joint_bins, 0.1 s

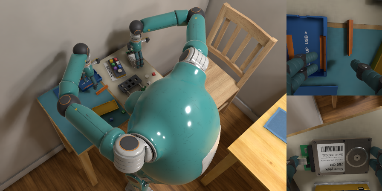R joints 43 81 -43 116 -102 81 76, 382 -355 40, 1 -1 -100, -85 52 -1, 122, tips 0 -70 146, 12 69 146, -12 69 146. L joints 90 13 -70 62 -96 92 -133, 469 -65 56, -14 4 -99, -94 31 14, 57, tips 0 38 146, 12 -37 147, -12 -37 147. Torso joints 471. Base. Camera -101 486 1249, 22 -46 -86, -85 -52 7

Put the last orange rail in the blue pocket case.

128 128 128 128 128 128 128 217 128 128 128 128 128 128 128 128 128 129 127 128 128 128 129 136 105 128 125 128 128 131 128 128 131 128 128 128 128 128
